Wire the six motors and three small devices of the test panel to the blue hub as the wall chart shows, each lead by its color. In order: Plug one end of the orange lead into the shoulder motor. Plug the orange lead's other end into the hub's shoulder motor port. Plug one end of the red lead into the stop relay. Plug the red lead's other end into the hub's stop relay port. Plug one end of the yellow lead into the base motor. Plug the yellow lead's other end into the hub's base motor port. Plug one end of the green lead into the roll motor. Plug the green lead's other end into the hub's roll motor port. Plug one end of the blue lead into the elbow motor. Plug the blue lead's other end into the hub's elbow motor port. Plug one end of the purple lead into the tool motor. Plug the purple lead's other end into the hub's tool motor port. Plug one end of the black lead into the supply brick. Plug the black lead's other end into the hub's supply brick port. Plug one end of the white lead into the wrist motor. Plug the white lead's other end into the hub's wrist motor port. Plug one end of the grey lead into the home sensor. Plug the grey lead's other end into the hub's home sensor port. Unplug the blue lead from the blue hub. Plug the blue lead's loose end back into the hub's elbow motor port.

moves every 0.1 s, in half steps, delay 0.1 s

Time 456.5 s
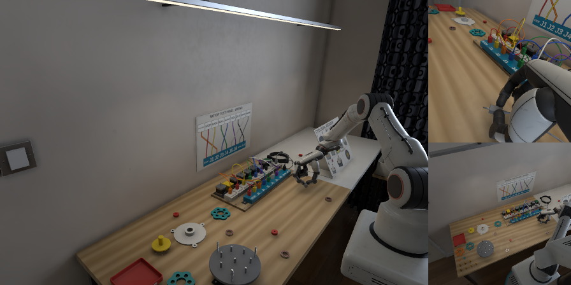C520 R617661551490593465401494511000t524551654i527579657m510564589r485560580l469559572e650544492

R500442506544518518500
R502440507545518513500
R499444510543518508500
R497448514544518504500
R496454518544516501500
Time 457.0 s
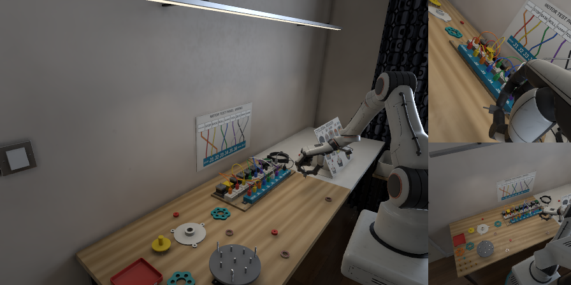C520 R616647556475597506405475520000t524551654i527579657m510564589r485560580l469559572e653523475

R496456521542516496500t503513494r500501499
R495458523541514492500
R493460521541512489500
R495462523539512488500
R496462521537514488500
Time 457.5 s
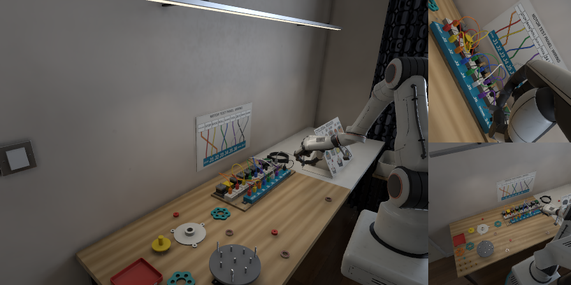C520 R616635564483587546407470523000t524551654i527579657m510564589r486561579l469559572e650512461

R495464520535512487500
R495466520535510484500
R493466521534510482500
R495464520531512483500
R495464520529510481500
